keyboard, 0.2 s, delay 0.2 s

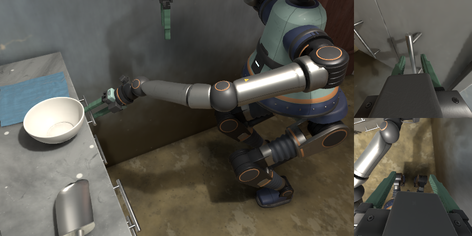R -36 437 850, 0 100 0, -14 0 99, 80. L -312 708 745, -85 52 -1, -51 -83 -24, 36. Camera 780, 0 70 71, 100 0 0

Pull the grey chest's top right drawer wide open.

-
